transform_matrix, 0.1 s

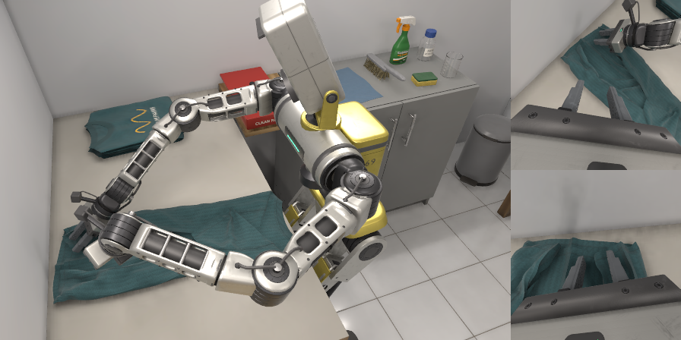R 732 -114 806, 75 13 -64, 16 -99 0, 39. L 613 104 990, 27 -52 -81, -89 -47 0, 44. Base. Camera 480 738 1748, -24 -69 -68, -94 34 -1
right matrix: 0.636 0.164 0.754 0.732 0.105 -0.987 0.126 -0.114 0.765 -0.001 -0.644 0.806; gripper: 0.039
left matrix: 0.377 -0.885 0.272 0.613 -0.714 -0.465 -0.523 0.104 0.590 0.003 -0.808 0.990; gripper: 0.044
base: 0.000 0.000 0.000

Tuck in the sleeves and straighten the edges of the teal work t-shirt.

right matrix: 0.632 0.164 0.758 0.731 0.108 -0.986 0.124 -0.115 0.768 0.004 -0.641 0.801; gripper: 0.036
left matrix: 0.377 -0.885 0.272 0.613 -0.714 -0.465 -0.524 0.104 0.590 0.003 -0.807 0.990
